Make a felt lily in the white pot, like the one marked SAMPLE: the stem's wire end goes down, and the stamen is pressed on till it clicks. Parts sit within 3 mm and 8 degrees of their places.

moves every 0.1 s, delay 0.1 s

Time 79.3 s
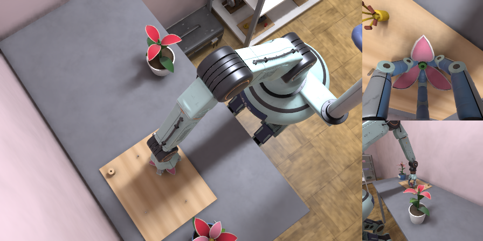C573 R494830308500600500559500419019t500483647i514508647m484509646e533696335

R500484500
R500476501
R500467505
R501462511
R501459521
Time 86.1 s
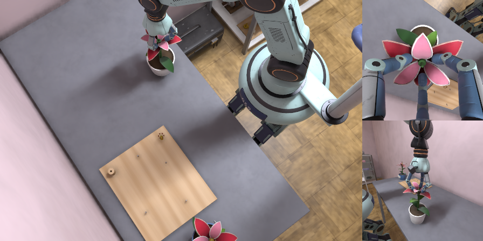C573 R488783406499600500558500418035t500473645i521512645m478513645e554671378

R500499500t500498502i505503502
R500494500
R500486500
R500475499
R500467496
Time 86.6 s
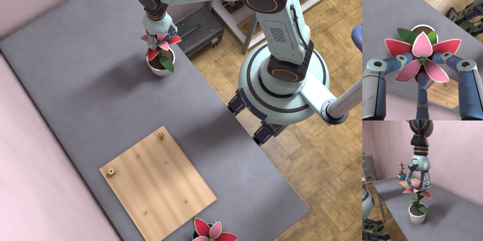C573 R488779406499600500558500418042t500471647i525515646m475514647e557670377

R500468486
R500477474
R500488460
R500500451
R500511449
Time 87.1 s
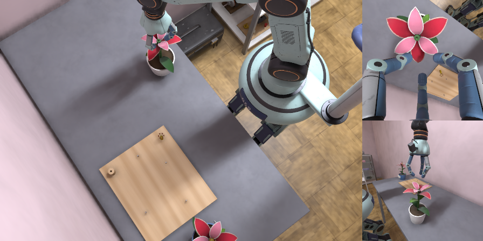C573 R488766392499600501558501418042t500471647i525515646m475514647e565667371

R501520451
R501526454
R501530454499499499500
R500532456
R500535457
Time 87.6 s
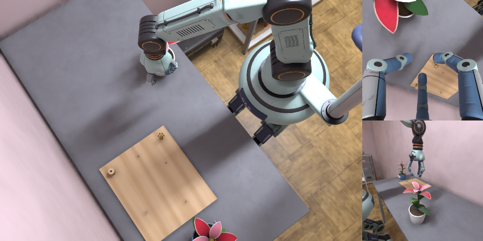C573 R489779366500600501558501419042t500471647i525515646m475514647e560669367

R500536458
R501536459
R501538461
R501539463
R500539466
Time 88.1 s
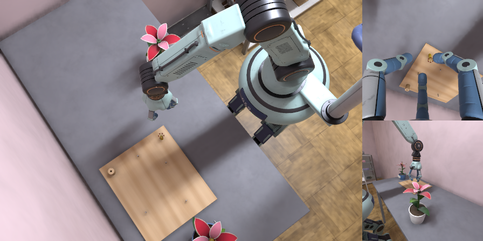C573 R489798344500600501559501419042t500471647i525515646m475514647e547676358

R500538470
R500534479
R500529486
R500519493
R501511497
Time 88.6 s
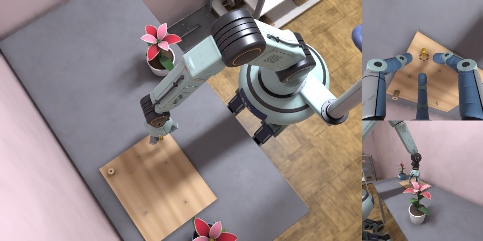C573 R489816332500600501559500419042t500471647i525515646m475514647e537685350

R501506500
hold
hold
hold
R500507499t500513500i490494500m511494500
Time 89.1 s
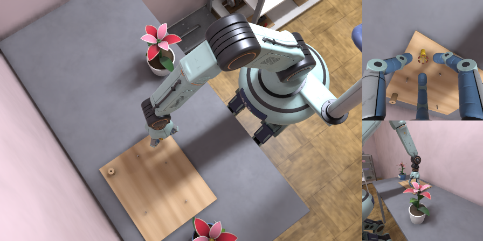C573 R490818332500600500559500419042t500471647i525515646m475514647e536685350

R500515499500499500500
R500523500t500513499i490494500m512494499
R500527500i490494500m506497499
R501522500t500505500i500500499m501500500
R501513500t500502499i498498498m503498498
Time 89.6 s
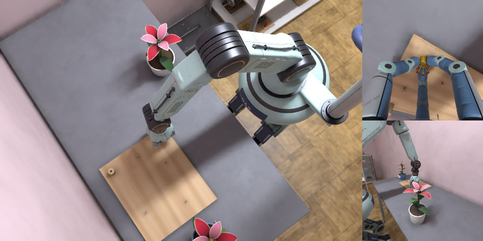C573 R490830331500600500559500419014t500486646i513507647m486508647e530692347

R500506500t500505498i494497497m508495497
Rt500501499i499499500m501499499
Rt500503499i496498499m503498499
Rt500506497i493496496m507497496
hold
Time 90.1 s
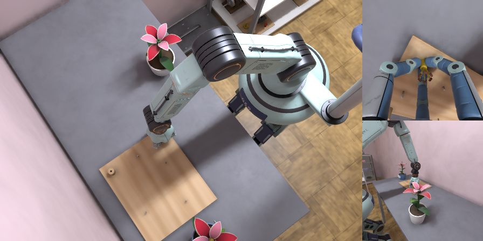C573 R490831331500600500559500419009t500489645i511506645m489506645e529693346

Rt500504498i495497497m505497497
Rt500503499
hold
Rm505498498
hold
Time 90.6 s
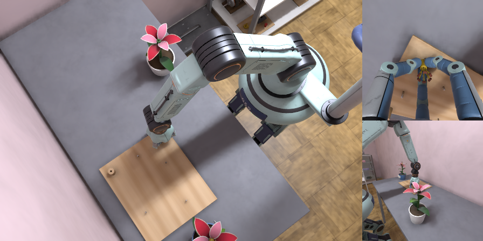C573 R490831331500600500559500419008t500489646i511506645m489506645e529693346

hold
R500496500t500504498
R500491500
R500484500
R500477501
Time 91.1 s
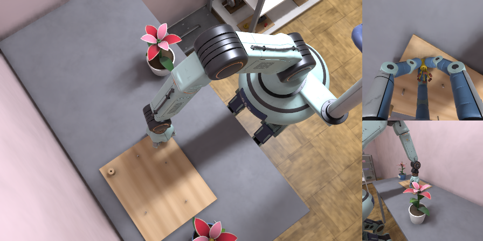C573 R490827331500600500559500419008t500489645i511506645m489506645e531690347

R500468503
R500462507
R500457515t500505498i494497497m506497497
R500456524i493496496m507496496
R499459531t500506497i492496496m508496496
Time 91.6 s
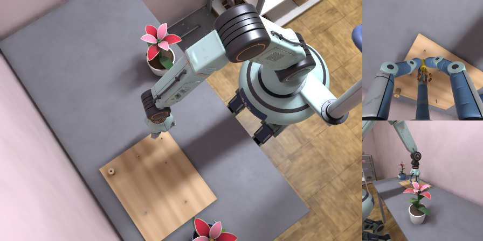C573 R490806338500600500559500419008t500490645i511506645m490506645e544678355

R499462537500500500500
R499465540
R499467542
R499470544
R499473545
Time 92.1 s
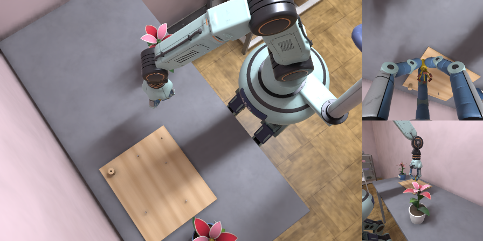C573 R489786362499600499559500419007t500490645i511506645m490506645e557670365

R499474547
R499476547
R499479549
R499483549
R499486548
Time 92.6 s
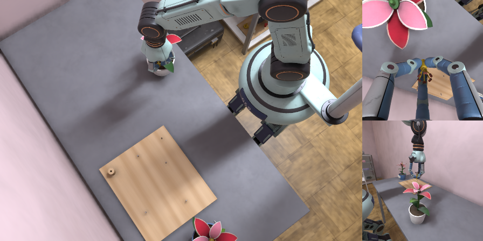C573 R489775386500600499559499419007t500490645i511506645m490506645e562668371

R499490547
R499494539
R500497531
R500499520
R499500511
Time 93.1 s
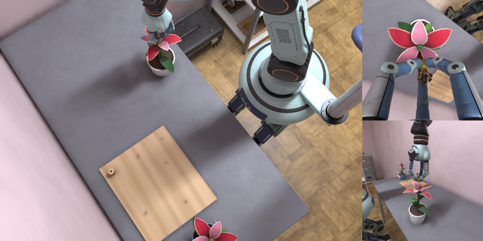C573 R489771405500600499559499419007t500490645i511506645m490506645e560669376

R499500505
R500500502
hold
hold
hold
R499505500
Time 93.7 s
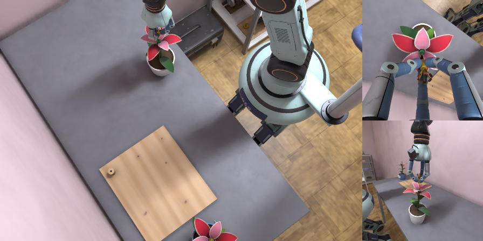C573 R489771406500600500559500419007t500490645i511506645m490506645e559669377

R499511501
R499514501
R499513500
R500511500
R500508500
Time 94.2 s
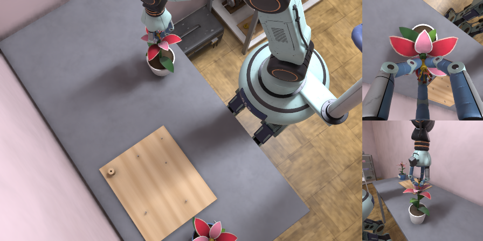C573 R488778406500600500559500419007t500490645i511506645m490506645e556670378

R500507500
R500506500
hold
hold
hold
R500503500t500511494i485491491m515492491
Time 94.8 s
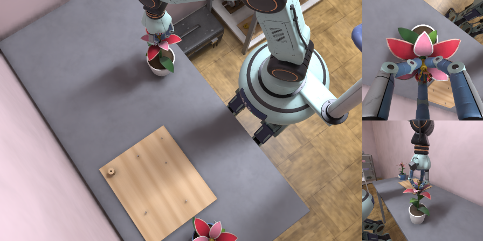C573 R488780406500600500559500419007t500490645i511506645m490506645e555670378

R500505500t500518489i477486483m523487483
R500506500t500519488i476486482m525487481
R500506500
R501506500
R501508500m523487483
